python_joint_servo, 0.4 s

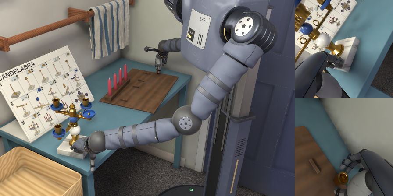R joints -43 18 64 69 18 -42 53, -98 -726 39, 0 0 -100, -34 -94 0, 40, tips 15 19 124, 24 74 125, 6 74 126, -10 40 66, -21 39 59. L joints 33 -1 -41 45 68 -48 -80, 534 -67 32, 12 -16 -98, -11 98 -17, 96, tips 15 12 123, 21 -106 124, 4 -106 125, -13 -107 122, -28 -104 102. Torso joints 847. Base. Camera 735 935 882, -36 -79 -49, -91 40 3
right.servo_j([-0.751, 0.307, 1.110, 1.200, 0.319, -0.733, 0.926])
right.gripper.move(0.040)
right.move_thumb(0.015, 0.019, 0.124)
right.move_index(0.024, 0.074, 0.125)
right.move_middle(0.006, 0.074, 0.126)
right.move_ring(-0.010, 0.040, 0.066)
right.move_little(-0.021, 0.039, 0.059)
left.servo_j([0.569, -0.012, -0.723, 0.793, 1.194, -0.829, -1.399])
left.gripper.move(0.096)
left.move_thumb(0.015, 0.012, 0.123)
left.move_index(0.021, -0.106, 0.124)
left.move_middle(0.004, -0.106, 0.125)
left.move_ring(-0.013, -0.107, 0.122)
left.move_little(-0.028, -0.104, 0.102)
torso.move(0.847)
base.move(0.000, 0.000, 0.000)

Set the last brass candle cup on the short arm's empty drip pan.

right.servo_j([-0.749, 0.308, 1.110, 1.199, 0.317, -0.732, 0.927])
right.gripper.move(0.030)
right.move_thumb(0.015, 0.024, 0.124)
right.move_index(0.024, 0.069, 0.125)
right.move_middle(0.007, 0.068, 0.125)
right.move_little(-0.021, 0.040, 0.059)
left.servo_j([0.573, -0.016, -0.728, 0.781, 1.187, -0.830, -1.395])
left.move_index(0.021, -0.105, 0.124)
left.move_middle(0.004, -0.104, 0.126)
